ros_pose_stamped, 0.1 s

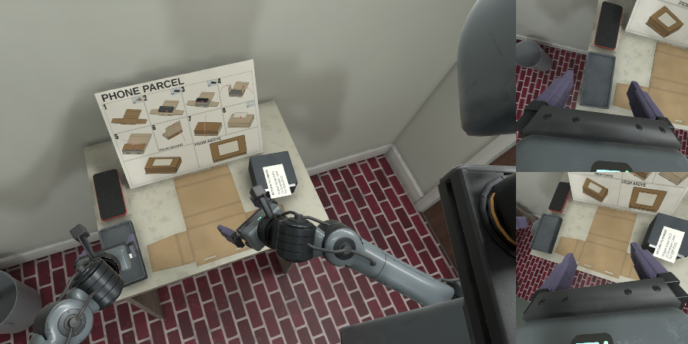R 385 133 1016, 47 48 -74, 71 -70 0, 94. L 317 431 958, 53 22 -82, 38 -92 0, 94. Base. Camera 94 154 1826, 45 -7 -89, 0 -100 8
right_pose: {position: {x: 0.3854, y: 0.1327, z: 1.0164}, orientation: {x: -0.861, y: -0.360, z: -0.331, w: 0.140}}
right_gripper: {position: 0.0940}
left_pose: {position: {x: 0.3169, y: 0.4313, z: 0.9577}, orientation: {x: -0.935, y: -0.186, z: -0.295, w: 0.060}}
left_gripper: {position: 0.0940}
base: {forward: 0.0000, left: 0.0000, turn_left: 0.000}

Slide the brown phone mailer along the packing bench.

right_pose: {position: {x: 0.3855, y: 0.1328, z: 0.9952}, orientation: {x: -0.861, y: -0.360, z: -0.332, w: 0.140}}
left_pose: {position: {x: 0.3169, y: 0.4312, z: 0.9372}, orientation: {x: -0.935, y: -0.186, z: -0.295, w: 0.060}}
base: {forward: -0.0001, left: 0.0000, turn_left: 0.000}
